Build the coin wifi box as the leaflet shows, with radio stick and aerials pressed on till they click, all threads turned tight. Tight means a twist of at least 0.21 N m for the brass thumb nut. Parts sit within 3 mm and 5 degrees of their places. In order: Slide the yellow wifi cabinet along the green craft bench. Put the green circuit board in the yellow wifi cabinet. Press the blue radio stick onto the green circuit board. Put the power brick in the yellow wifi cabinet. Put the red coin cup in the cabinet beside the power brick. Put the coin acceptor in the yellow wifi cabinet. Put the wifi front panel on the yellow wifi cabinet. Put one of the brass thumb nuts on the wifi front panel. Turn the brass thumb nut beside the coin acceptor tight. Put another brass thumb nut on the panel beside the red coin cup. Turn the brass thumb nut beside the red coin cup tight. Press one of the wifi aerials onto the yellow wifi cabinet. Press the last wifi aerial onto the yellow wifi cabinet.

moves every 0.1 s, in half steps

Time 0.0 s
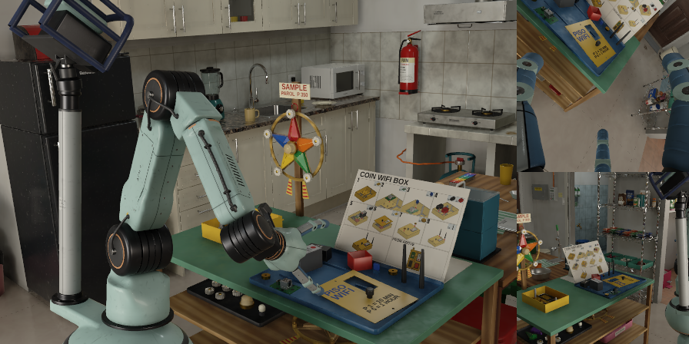C515 R516626533545549575588490454142t500418647i571541647m429541647e453538541

hold
R500494500
R500478502e498480500
R503460503e499460496
R503452503e498448492
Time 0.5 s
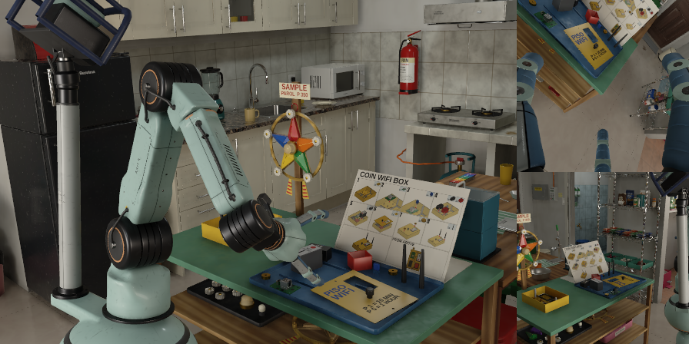C515 R516620534545549575588490454142t500418647i571541647m429541647e452534542

R503460503500500500500e500452490
R500470498e501458485
R497486495e502474489
hold
hold
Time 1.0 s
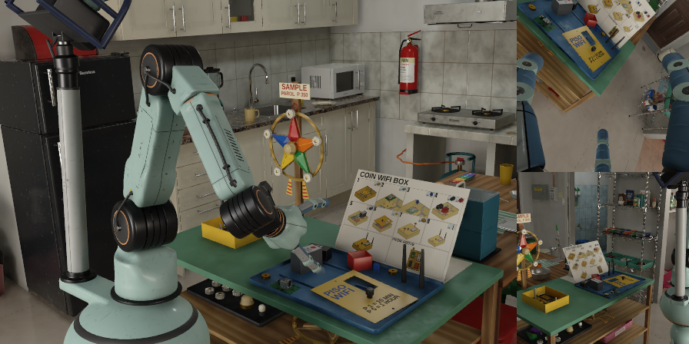C515 R517615534545549575588490454142t500418647i571541647m429541647e452525539

R495498497500500500500
hold
hold
B503503499
B507509498
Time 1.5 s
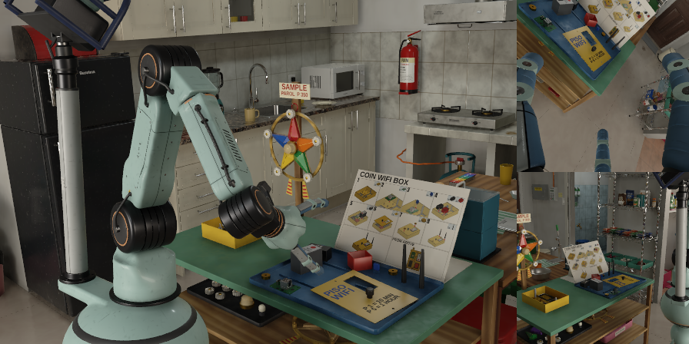C515 R516615534545549575588490454142t500418647i571541647m429541647e452525540

B514516497
B520523496
B524529494
B526532493
B527532493
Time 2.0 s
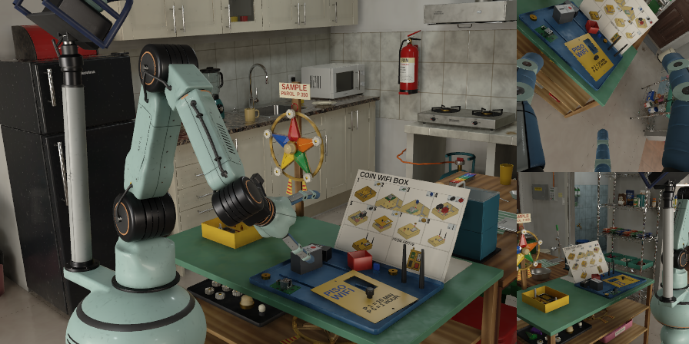C515 R513614551547549574587490452142t500418647i571541647m429541647e449525556

R500500500 B526530494
B523527495
B519522496
B513515497
hold
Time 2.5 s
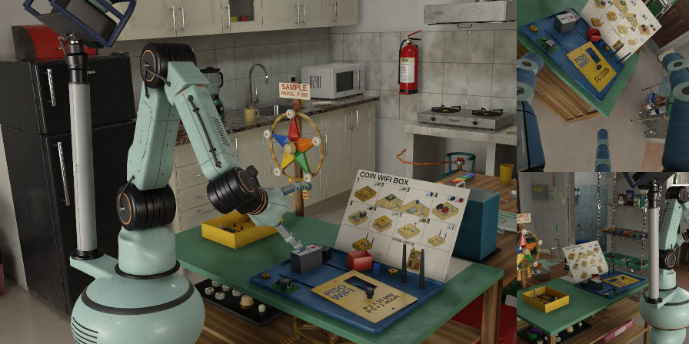C515 R510614566548549573586490450142t500418647i571541647m429541647e447525573

B501501500
hold
B501501500
B502503499
B503504499
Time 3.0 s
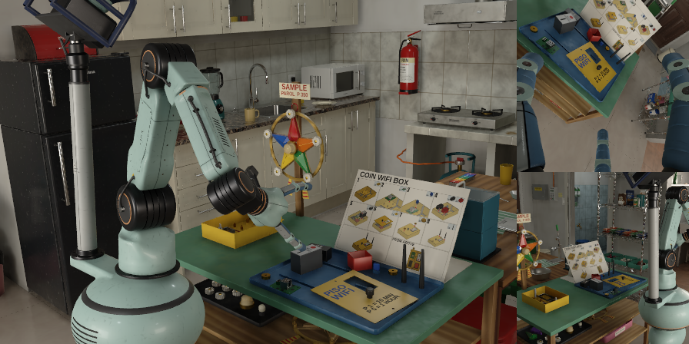C515 R510614566548549573586490450142t500418647i571541647m429541647e447525574

B503504499
B504504499
B504505499
B505506499
B505506499
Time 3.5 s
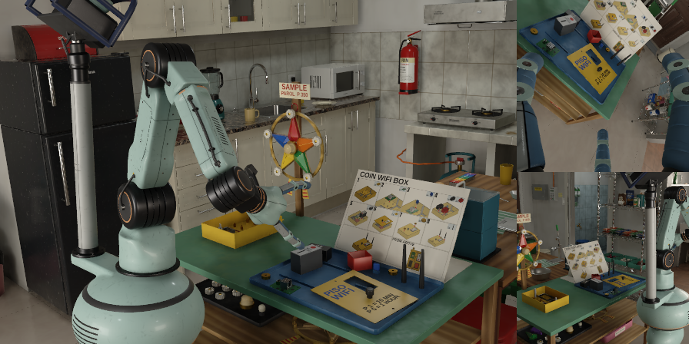C515 R510615569548549573586490450142t500418647i571541647m429541647e446525577

B506506499
B506507499
B506508498
B506508498
B506508498
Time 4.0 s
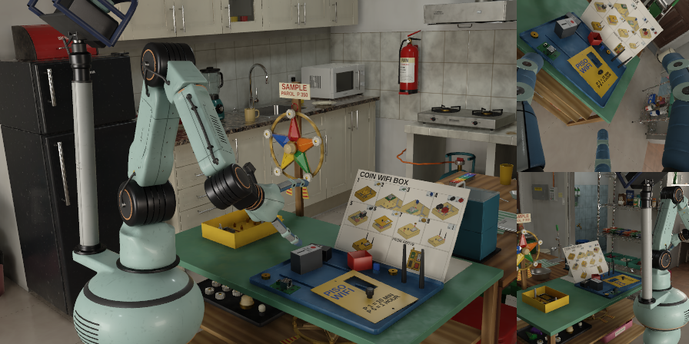C515 R509614574548549572586490450142t500418647i571541647m429541647e446525582

B507508499
B507508499
B507508498
B507508498
B507508498
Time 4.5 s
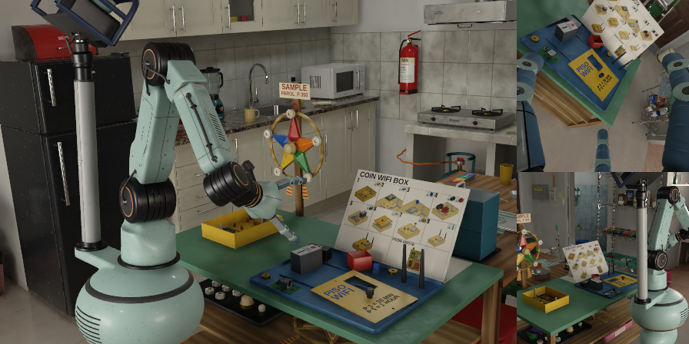C515 R508615579549549572585490449142t500418647i571541647m429541647e445525588

B507508498
B506508499
B506508499
B506507499
B506507498
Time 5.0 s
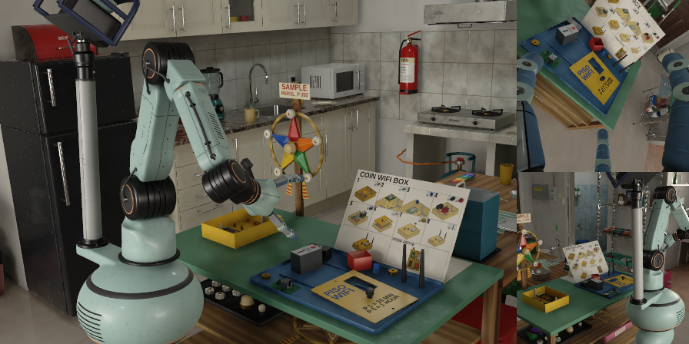C515 R508614584549549572585490449142t500418647i571541647m429541647e444525593

B506507498
B506506499
B505505499
B504505499
B503505499
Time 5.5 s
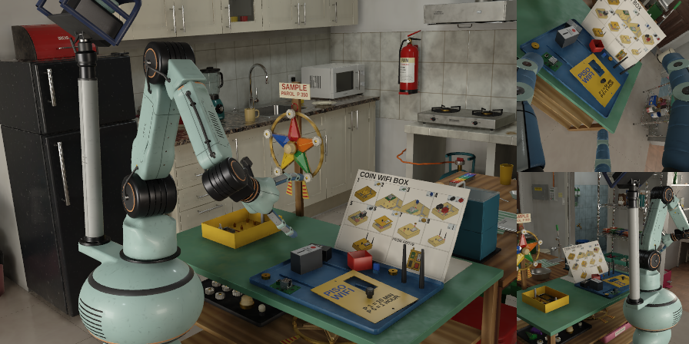C515 R507615587550549572585490448142t500418647i571541647m429541647e444525597

B503504499
B503503499
B502502500
B502502500
hold
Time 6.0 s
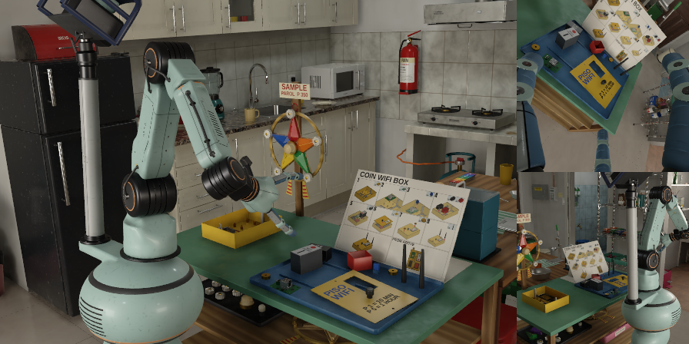C515 R507615589550549572585490448142t500418647i571541647m429541647e444525599

hold
hold
hold
hold
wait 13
R502502501t500501500i499500500m501500500
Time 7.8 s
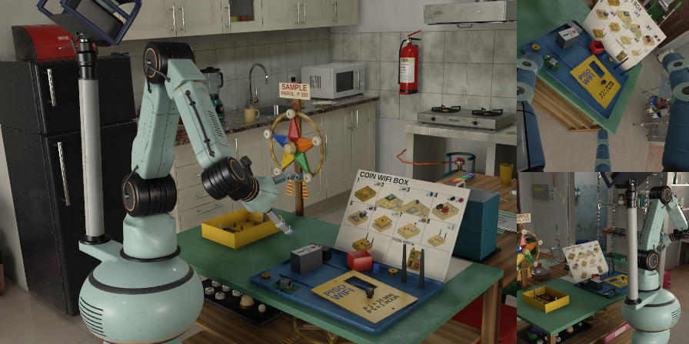C515 R507615589550549572585490448142t500418647i571541647m429541647e444525599

R518508506493496496500t500512500i490494500m510494500
R538516513487492491500
R559524523481488488500t500511499i491495499m509495499
R574530531476484485500t500507499i497498499m503498499
R584534541471480482500t500505500i496498500m504498500
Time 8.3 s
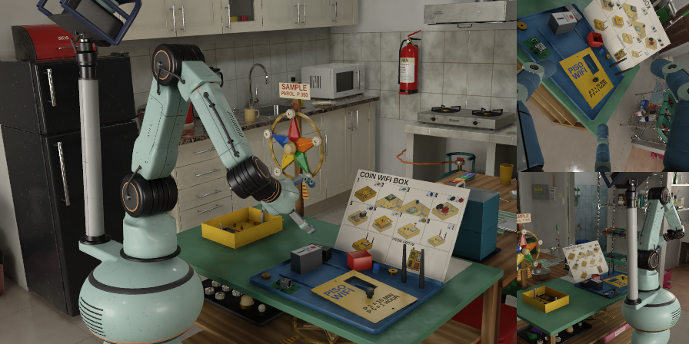C515 R521621595547555569588474461120t500434646i559534646m441534646e449527600

R590538550469478481500t500500501i493496501m507496501
R590538556469476481500t500516502i470483499m530483499
R587536563469476481500t500501500i499499500m501499500
R583534570469476483500t500512500i488493500m512493500
R576534576471476482500t500493498i514508499m486508499
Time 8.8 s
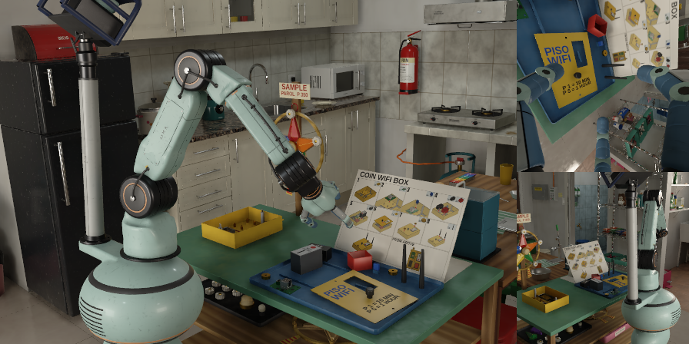C515 R544631611542567561588452493091t500443648i545526648m455526648e462531606

R572532583471474482500
R567530589471472484500t500492499
R561530596472472486500t500497500
R555530600472472486500
R544528605474472486500
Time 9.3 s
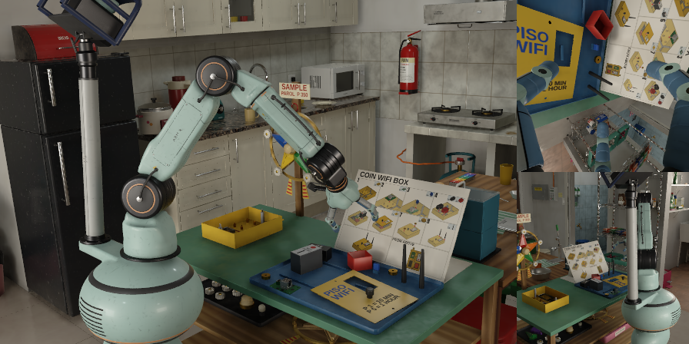C515 R561640636536577553578444529112t500435647i555532646m445532646e472536616

R537528608474470486500
R528526615474470488500
R520524615477470489500
R510524617477470491500
R501522615477470491500
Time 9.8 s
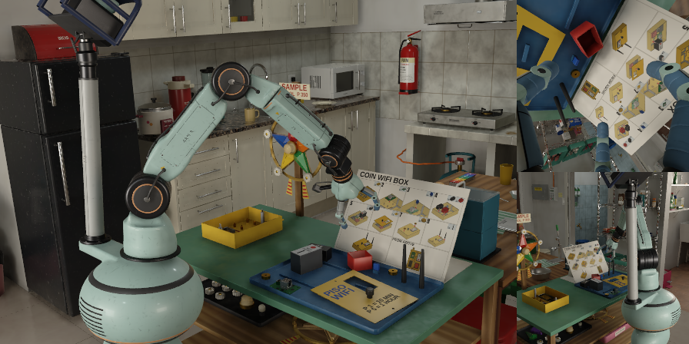C515 R566647667530585543559448562113t500435647i556532646m444532646e479541631

R491522615479470491500
R483520617480468493500
R473520616480468495500
R466518613482470494500
R457518611482470494500
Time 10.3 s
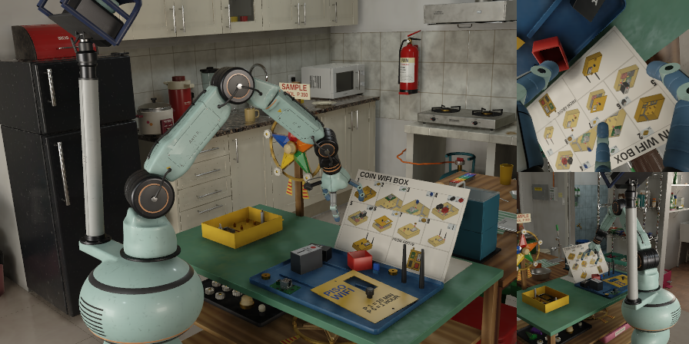C515 R560653698524591535534459584113t500435647i556532646m444532646e479546648

R450518609483470496500
R444518606483468496500
R435518604483468498500
R427518598485470497500
R422518593485470497500
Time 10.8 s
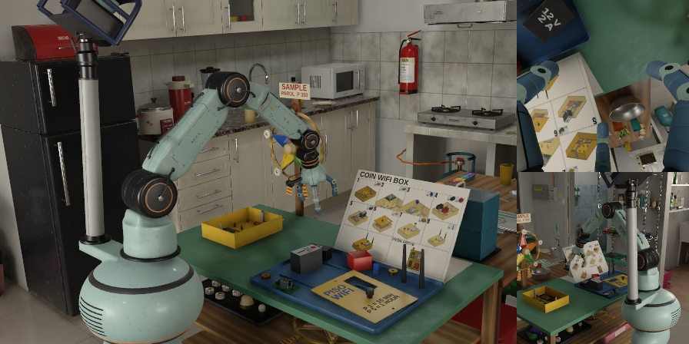C515 R543658726518595526506473596113t500435647i556532646m444532646e475550663

R417518590485470499500
R414516585486470501500
R408518580486470501500
R405520575488470501500
R400520570488470501500
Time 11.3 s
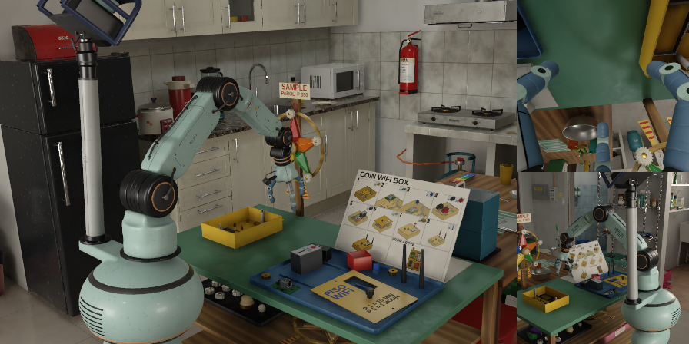C515 R518663747512598517479486597113t500435647i556532646m444532646e467554678

R395522567488472503500
R395522561488472503500
R392522555490472502500
R391524549491472504500
R390526547491474504500
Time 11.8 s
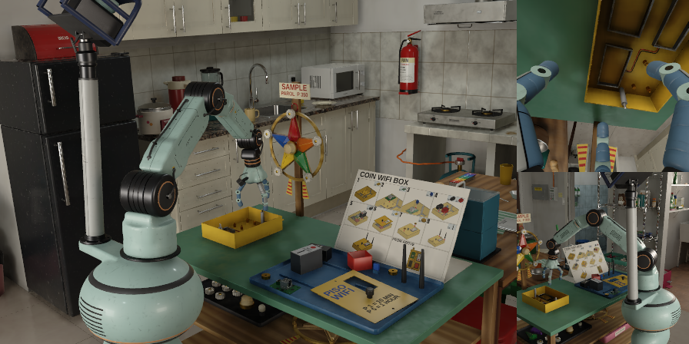C515 R489669763506599509454495589113t500435647i556532646m444532646e456559689

R387530544491474504500
R388530540491474504500
R397530533491474504500
R406532529493478506500
R426528524495484505500
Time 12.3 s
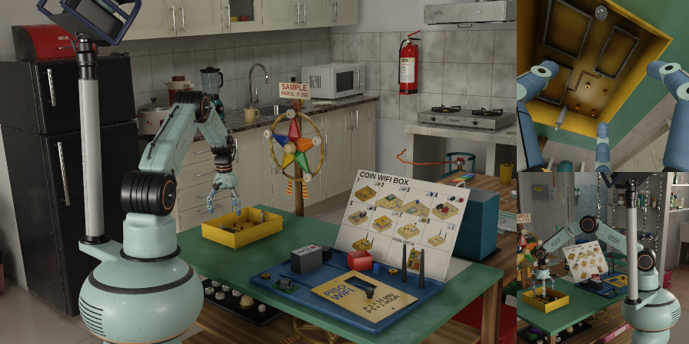C515 R461678772502600502436500577113t500435647i556532646m444532646e444567700

R443524520497486503500
R460518514499490502500
R474512511499494502500
R487508505
hold
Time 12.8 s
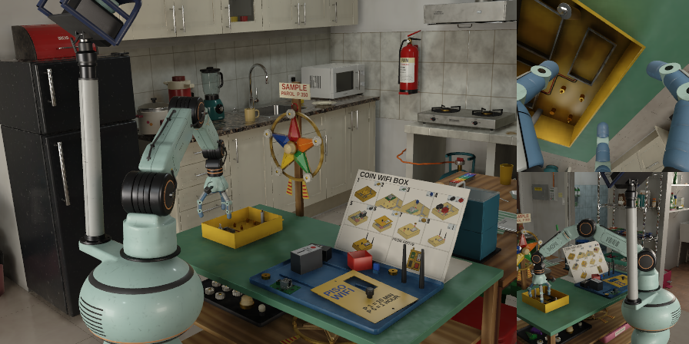C515 R453681775500600500431500572113t500435647i556532646m444532646e440571703

hold
hold
hold
R499510496
R499522494
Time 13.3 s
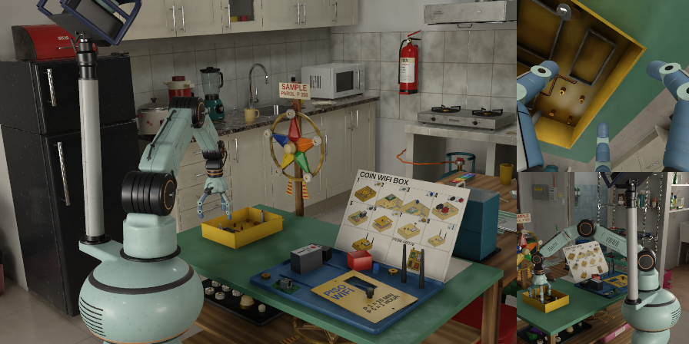C515 R453683774500600500431500572113t500435647i556532646m444532646e440572703

R499534494
R499542496
R500546498
R502546500
R500538500
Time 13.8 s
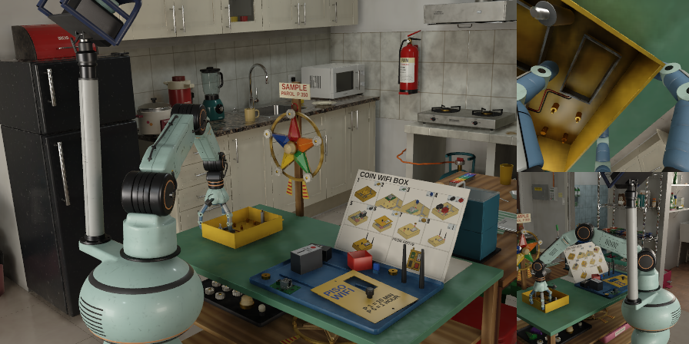C515 R453694774500600500431500572113t500435647i556532646m444532646e440578706

R500530500
R500522500
R500514500
R500506500
hold
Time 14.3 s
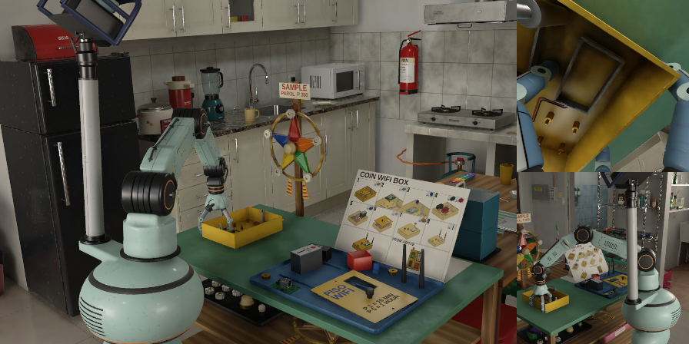C515 R453698774500600500431500572113t500435647i556532646m444532646e441581707

hold
Rt500507500i495497500m505497500
hold
Rt500505500
Ri495497500m505497500
Ri495497500m505497500
Rt500501500i495497500m505497500
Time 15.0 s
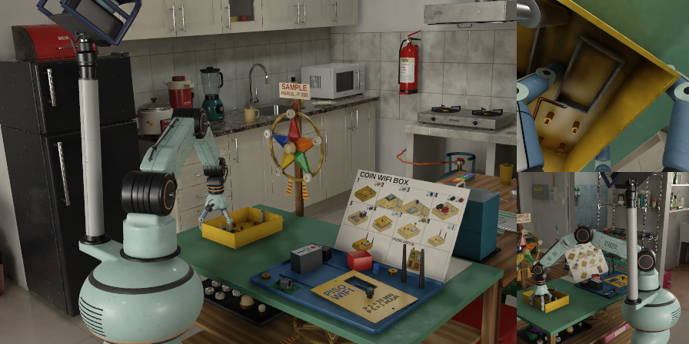C515 R452698774500600500431500572099t500441647i549529646m451529646e441581707

Rt500503500i501500500m505497500
Rt500504500
Rt500501500m504497500
Rt500499500m504496500
hold
Rm504496500
Rt500501500i499499500m500498500
Rt500514499i484490499m515490498
Rt500527497i468481494m530481493
Rt500535493i460476488m540475486
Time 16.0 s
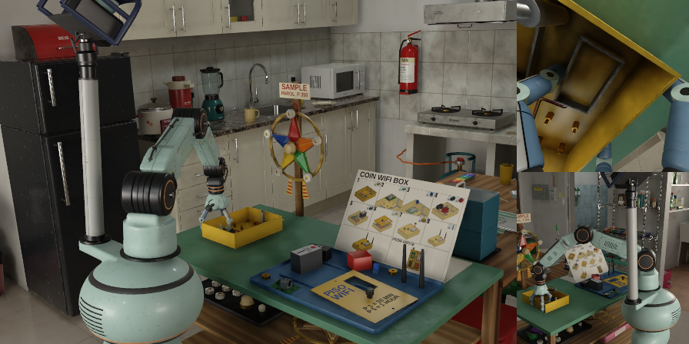C515 R452698774500600500431500572083t500445646i539527646m463527646e441581707

Rt500536493i470477490m530475488
Rt500544488i479474489m522472487
Rt500542489i489472491m513470490
Rt500541490i490471492m512469490
Ri491471492m511469491
R501500498500502500500i492470492m509468491
R501500494500506500500
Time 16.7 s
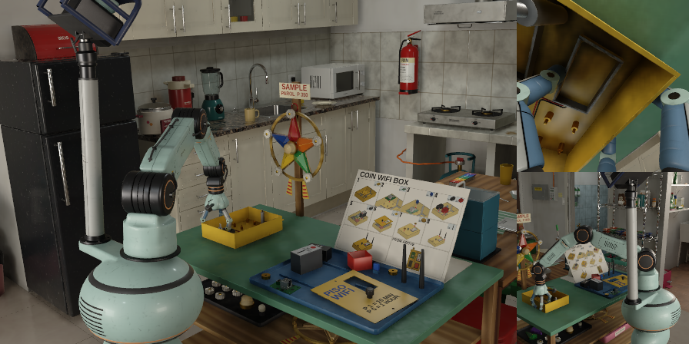C515 R452698774500600500431500573066t500444646i524525644m478525644e440581708

R500500490500510500500i494470493m507467491
R498500482500516500500
R496500474500524500500i496470493m505465491
R493500463498530500500i497470494m504463491
R491500453498532500500i498471494m503461490
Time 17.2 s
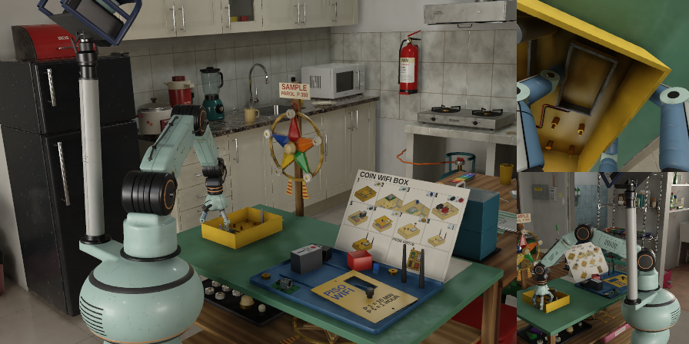C515 R452698771501600501442500582067t500445646i525522644m479530644e440578706

R489500439499524502500i478480488m520470486
R489502429
R489500422m513471490
R490502418m507471494
R490502418
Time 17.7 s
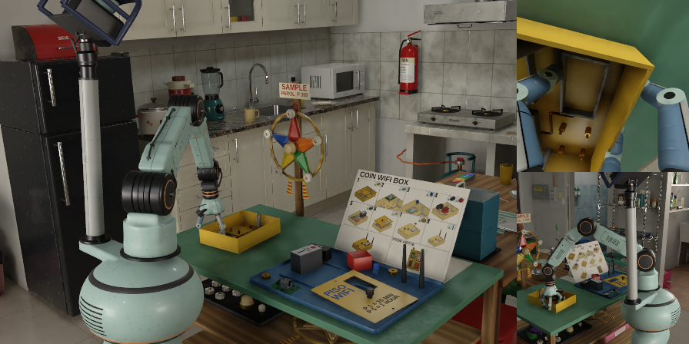C515 R449698757503600499444502583062t500442646i520520643m492529637e439569702

R490502418
R490502418
R490502416m505473496
R489502414
R488502416
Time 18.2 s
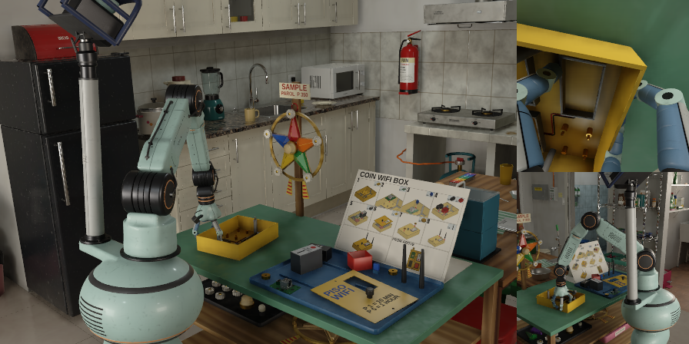C515 R447698740504600498442504581061t500440646i518519642m493529636e439560697

R488502425504524509500
R490504433
R490506443
R494510448t500543489i487482490m505473496
R495510456
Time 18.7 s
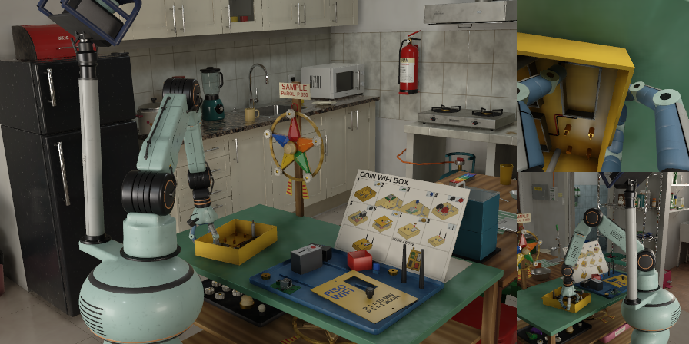C515 R445697730506600497444506583054t500444646i515518642m497526636e438556694

R497510462
hold
hold
hold
hold
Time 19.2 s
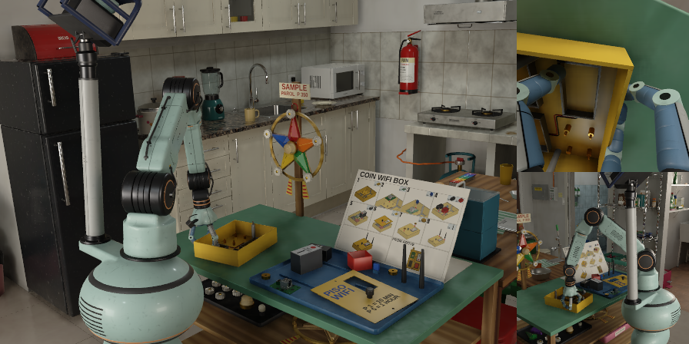C515 R445697727505600497445506583054t500444646i515517642m498526636e438555693

R499510480
hold
Ri486485490m503477496
Rt500534495i496491498m494482503
Rt500510500i520504505m471495511
